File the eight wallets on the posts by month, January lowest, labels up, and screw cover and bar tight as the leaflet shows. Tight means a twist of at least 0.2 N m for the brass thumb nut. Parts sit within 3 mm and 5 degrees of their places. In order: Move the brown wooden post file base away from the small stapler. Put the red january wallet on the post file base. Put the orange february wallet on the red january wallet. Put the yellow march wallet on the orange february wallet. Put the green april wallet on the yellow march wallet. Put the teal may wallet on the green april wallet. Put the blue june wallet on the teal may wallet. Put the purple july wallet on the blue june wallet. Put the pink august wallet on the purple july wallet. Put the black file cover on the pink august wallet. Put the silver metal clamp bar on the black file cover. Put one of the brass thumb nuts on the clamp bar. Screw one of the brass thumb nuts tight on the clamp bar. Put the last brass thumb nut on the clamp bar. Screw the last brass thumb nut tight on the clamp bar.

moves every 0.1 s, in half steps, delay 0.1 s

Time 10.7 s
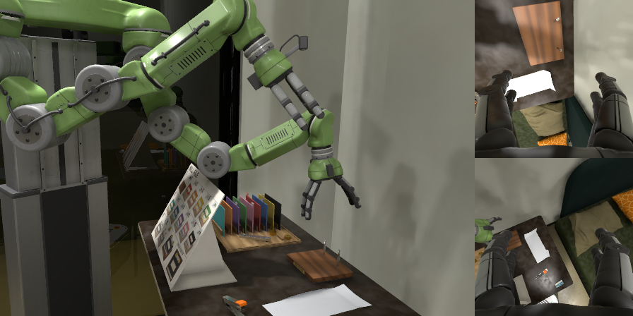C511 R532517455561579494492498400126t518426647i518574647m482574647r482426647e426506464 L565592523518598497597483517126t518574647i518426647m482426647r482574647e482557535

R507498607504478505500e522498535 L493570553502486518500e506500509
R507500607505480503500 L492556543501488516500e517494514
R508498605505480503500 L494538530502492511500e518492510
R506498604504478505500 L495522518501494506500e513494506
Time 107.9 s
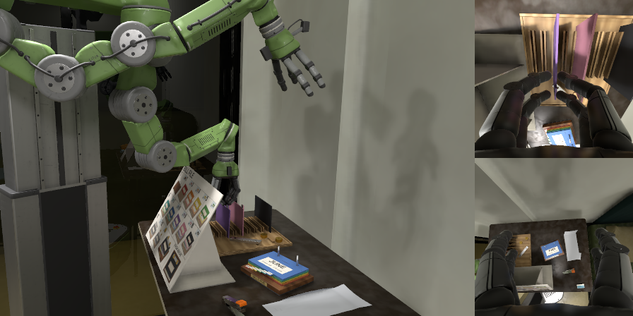C511 R537503512551583521530505405126t518426647i518574647m482574647r482426647e436482484 L488609600500600500594500534008t518512647i518488646m482488647r482512646e436557544

L498506499
L500512500
L503520499
L503522499
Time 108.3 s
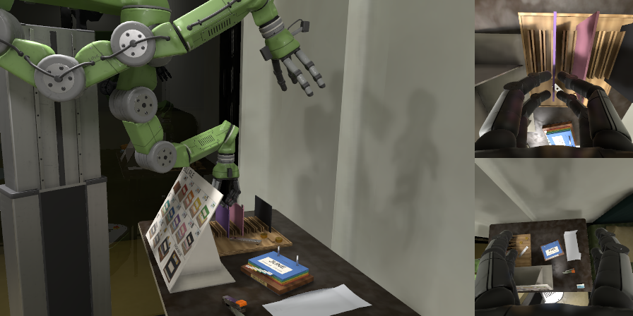C511 R537503512551583521530505405126t518426647i518574647m482574647r482426647e436482484 L488611600500600500594500534008t518512647i518488646m482488647r482512647e436557544

L500520500
L499514502t500497500i500502500m500503500r500497500
L496508499t500495500i500505500m500505500r500495500
L496502499t500495500m500505500r500495500
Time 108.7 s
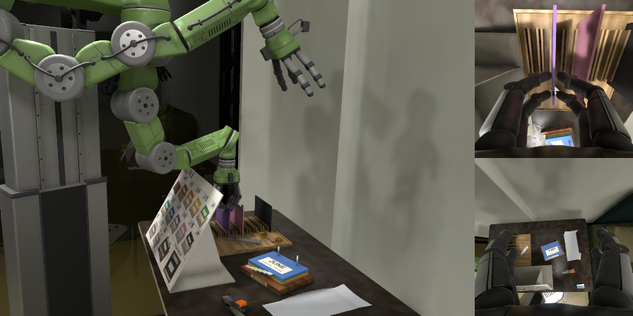C511 R537503512551583521530505405126t518426647i518574647m482574647r482426647e436482484 L489615600500600500594500534006t518511647i518489647m482489647r482511647e436558544

Lt500495500i500505500m500505500r500495500
Lt500495498i500507497m500507497r500493497
Lt500486492i500521488m500521488r500479488
Lt500477485i500533478m500533478r500468478
Lt500475484i500535476m500535476r500465476
